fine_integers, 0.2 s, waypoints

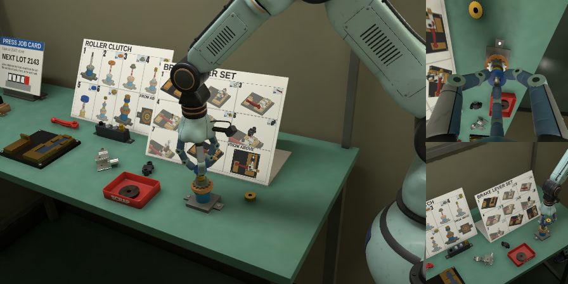R 495 138 118, 1 0 -100, 22 98 0, 27, tips 0 -21 146, 19 11 146, -19 11 146. Base. Camera -124 800 714, 56 -65 -50, -78 -62 -7
49514,13825,11755,3475,31165,-6,2731,0,-2120,14614,1916,1088,14585,-1892,1072,14590,0,0,0

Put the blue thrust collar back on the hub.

49505,13821,11563,3291,31185,5,1277,0,-1108,14212,721,319,13999,-756,314,14070,-38,-37,-2
